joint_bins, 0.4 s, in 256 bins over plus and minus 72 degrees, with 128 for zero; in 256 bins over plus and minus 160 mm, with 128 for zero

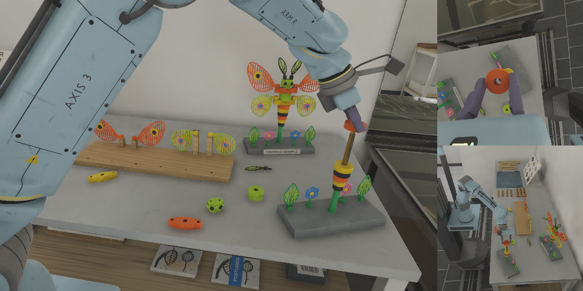R joints 60 31 19 84 -61 55 -126, 432 -515 258, 2 -57 -82, -100 -4 0, 41. Torso joints 491. Base. Camera -126 -317 464, 88 13 -45, 16 -99 4

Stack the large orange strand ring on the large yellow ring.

127 130 126 133 126 121 137 137 128 128 128 128
